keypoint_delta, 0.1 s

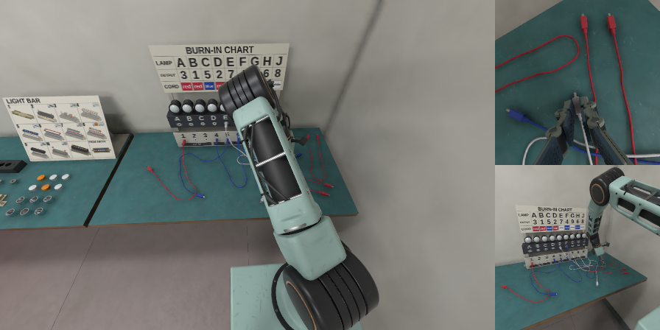R 223 679 555, 41 91 -11, -25 0 -97, 11. Camera 708, 0 77 64, 100 0 0

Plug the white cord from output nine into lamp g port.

R498474500496501497500501508
